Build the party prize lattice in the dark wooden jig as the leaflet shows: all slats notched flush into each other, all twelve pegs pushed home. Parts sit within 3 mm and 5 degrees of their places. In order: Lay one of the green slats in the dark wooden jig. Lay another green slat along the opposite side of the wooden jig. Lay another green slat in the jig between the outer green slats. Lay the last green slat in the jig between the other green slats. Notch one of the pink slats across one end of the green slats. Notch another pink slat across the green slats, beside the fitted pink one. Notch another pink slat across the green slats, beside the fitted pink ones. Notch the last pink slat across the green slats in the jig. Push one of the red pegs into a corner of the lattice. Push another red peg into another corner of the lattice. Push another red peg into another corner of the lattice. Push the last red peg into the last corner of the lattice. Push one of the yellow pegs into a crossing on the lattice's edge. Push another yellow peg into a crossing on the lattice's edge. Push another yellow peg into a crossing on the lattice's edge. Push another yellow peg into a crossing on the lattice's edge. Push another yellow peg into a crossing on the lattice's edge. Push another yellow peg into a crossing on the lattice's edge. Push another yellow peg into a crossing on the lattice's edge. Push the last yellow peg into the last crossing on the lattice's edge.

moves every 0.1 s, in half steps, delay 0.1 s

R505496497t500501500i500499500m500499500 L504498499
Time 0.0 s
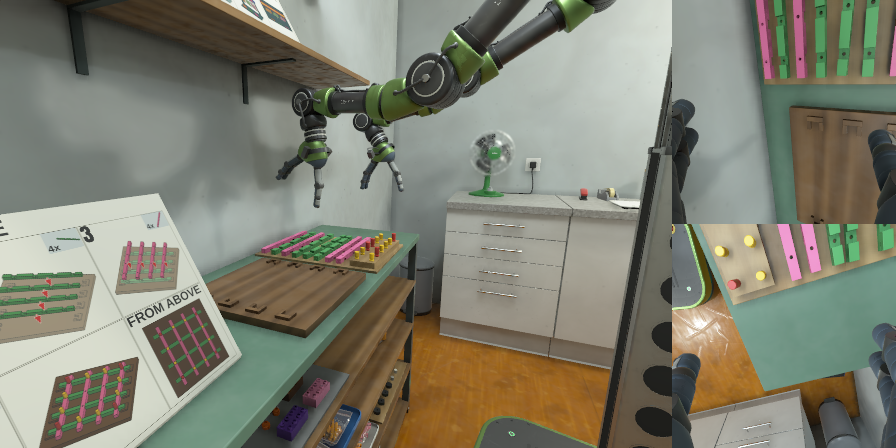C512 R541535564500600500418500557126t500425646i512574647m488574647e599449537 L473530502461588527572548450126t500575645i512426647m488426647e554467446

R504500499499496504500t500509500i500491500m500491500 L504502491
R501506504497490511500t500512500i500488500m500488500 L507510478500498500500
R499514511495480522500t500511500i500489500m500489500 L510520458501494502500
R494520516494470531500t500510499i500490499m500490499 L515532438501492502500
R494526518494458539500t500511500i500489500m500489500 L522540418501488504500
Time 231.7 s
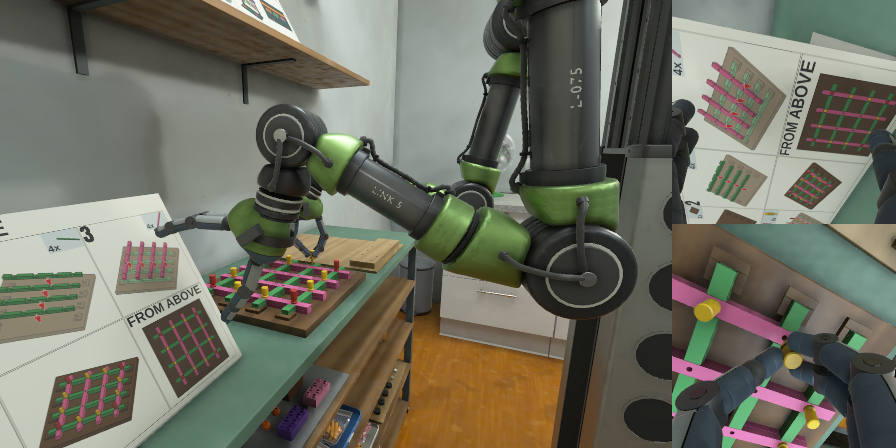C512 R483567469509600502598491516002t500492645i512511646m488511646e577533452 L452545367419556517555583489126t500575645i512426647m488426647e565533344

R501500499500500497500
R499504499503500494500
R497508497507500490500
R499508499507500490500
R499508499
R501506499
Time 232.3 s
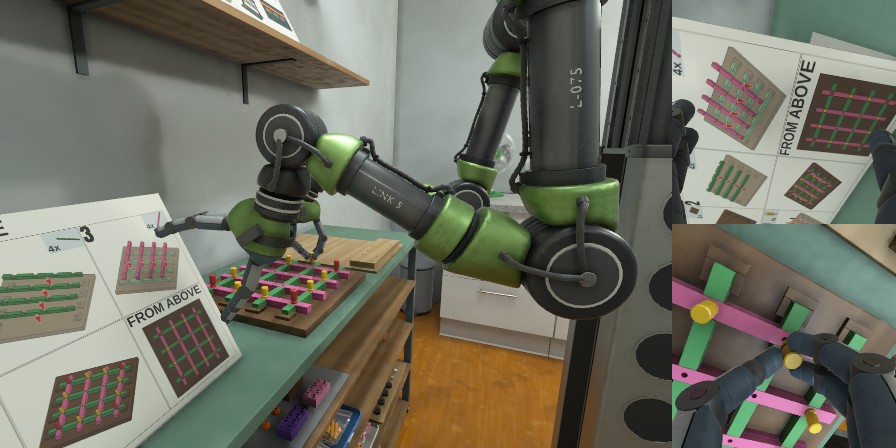C512 R483569468514599504598485515002t500492645i512511646m488511646e575532452 L452545367419557517555583489126t500575645i512426647m488426647e565533344

R503508500
R503508500
R503510500
R501512499
R501514499
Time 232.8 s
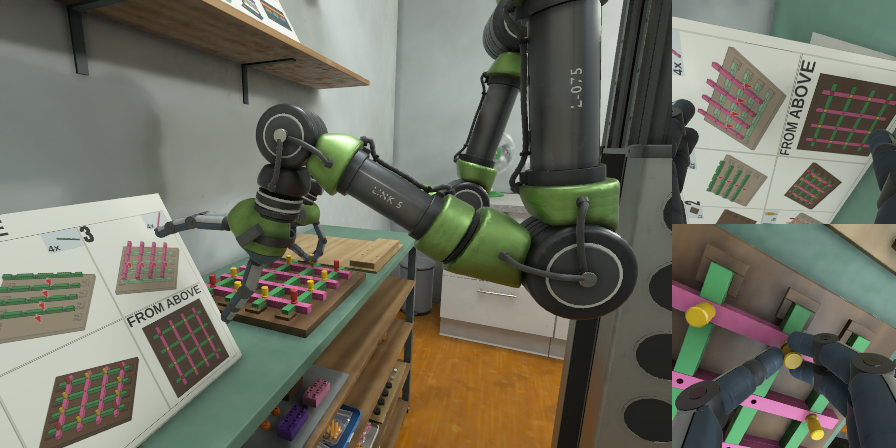C512 R483571468515599505598485515002t500492645i512511646m488511646e574532452 L452545367419556517555583489126t500575645i512426647m488426647e565533344

R501514499
R503512500
R503510500
hold
hold
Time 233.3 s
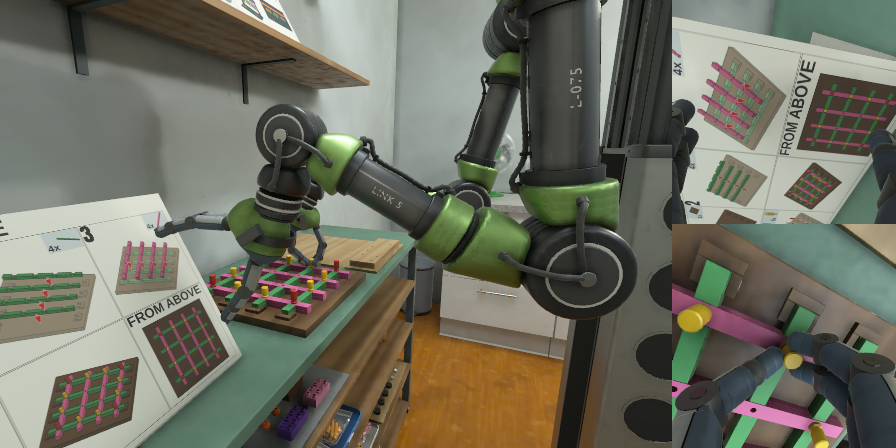C512 R483573468515599505598485515002t500492645i512511646m488511646e575532452 L452545367419556517555583489126t500575645i512426647m488426647e565533344

hold
Rt500505498i500496498m500496498
Rt500494500i500505500m500505500
Rt500481501i500516501m500517501
Rt500476501i500521501m500521501
Rt500479501i500519501m500519501
Rt500485501i500511500m500510500
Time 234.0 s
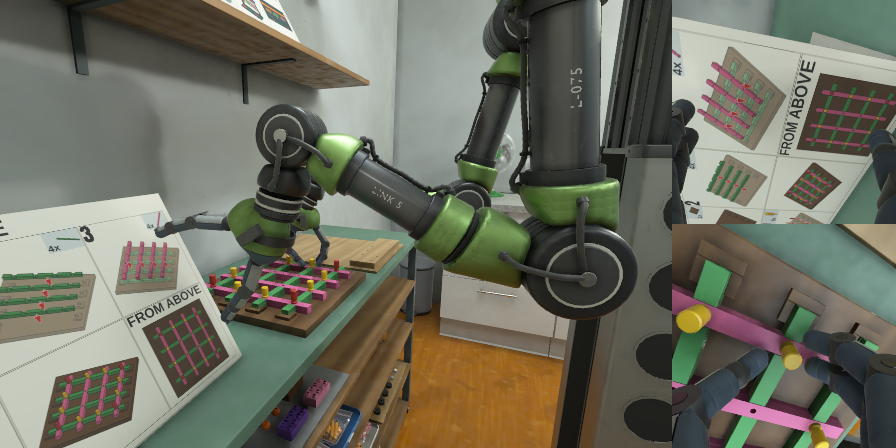C512 R483573468515599505598485515034t500475645i512526647m488526647e575532452 L452545367419556517555583489126t500575645i512426647m488426647e565533344

Rt500494500i500504500
hold
R500490500
R500474500
R504452504t500501500
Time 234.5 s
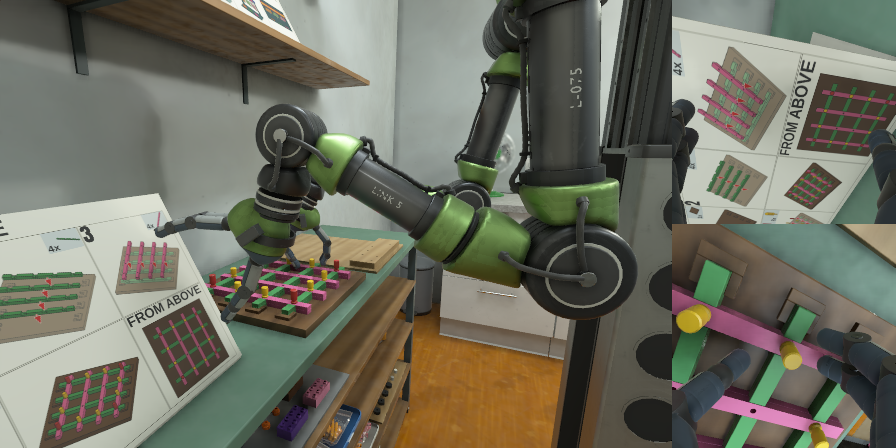C512 R483573468515599505598485515050t500465646i512533647m488533647e575532452 L452545367419556517555583489126t500575645i512426647m488426647e565533344

R511430512500504500500
R518416527500510500500
R531420549500516500500
R539432565500520500500
R540448569500520500500
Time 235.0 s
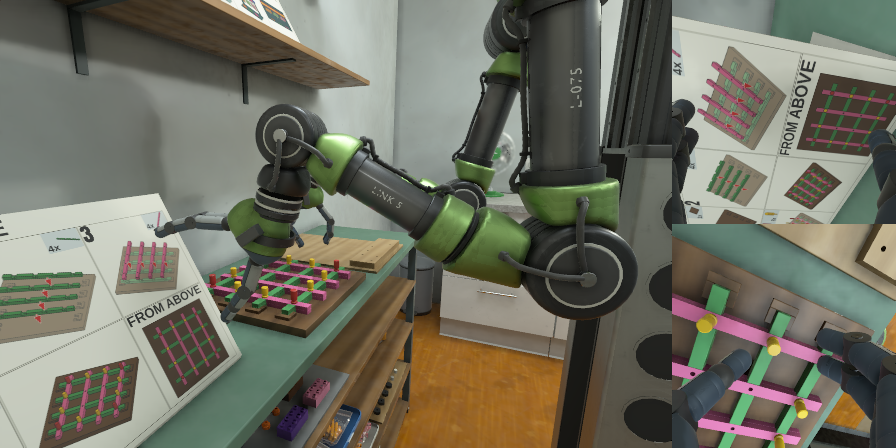C512 R486559474515599504598485509050t500466646i512533647m488533647e573532453 L452545367419556517555583489126t500575645i512426647m488426647e565533344

R536464559501518499500
R529476545501514499500
R520484532501510499500
hold
hold
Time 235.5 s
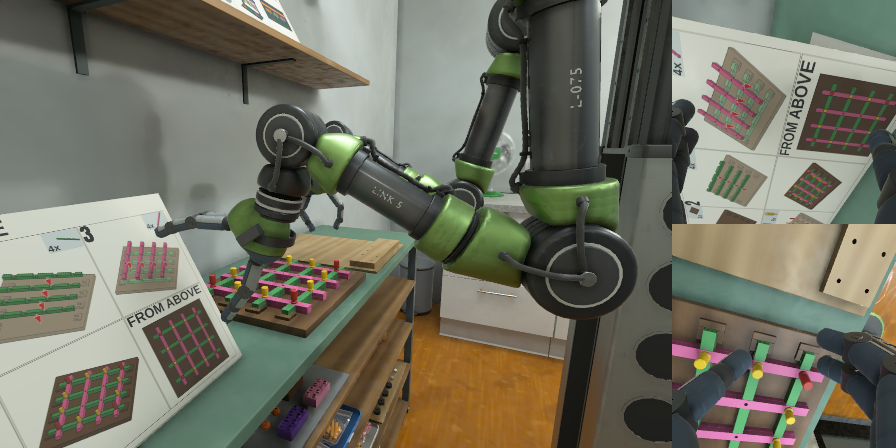C512 R492552484515599502599485498050t500466646i512533647m488533647e574532455 L452545368419556517555583488126t500575645i512426647m488426647e565533344

R503498503500502500500
R503498500
hold
hold
hold
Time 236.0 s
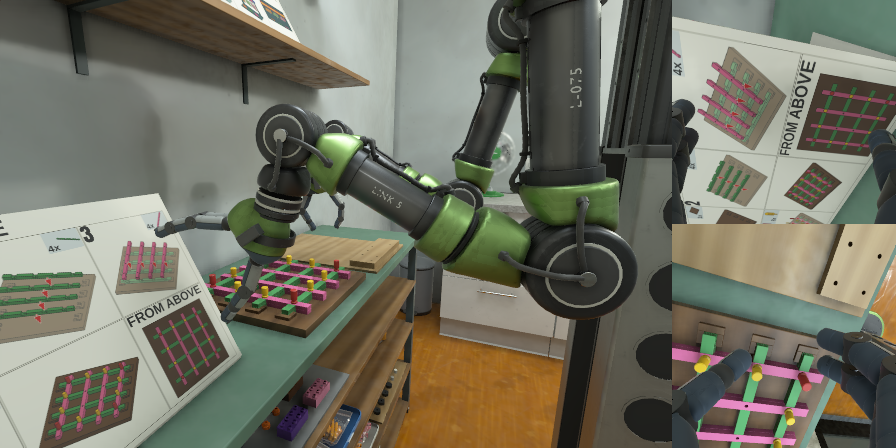C512 R492552485515599502599485497050t500466646i512533647m488533647e574532456 L452545368419556517555583488126t500575645i512426647m488426647e565533344

hold
hold
hold
hold
hold
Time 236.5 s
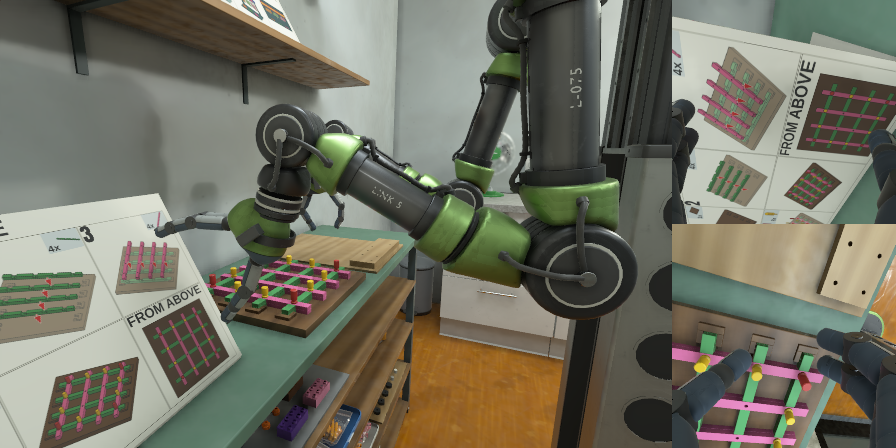C512 R492552485515599502599485497050t500466646i512533647m488533647e574532456 L452545368419556517555583489126t500575645i512426647m488426647e565533344

done
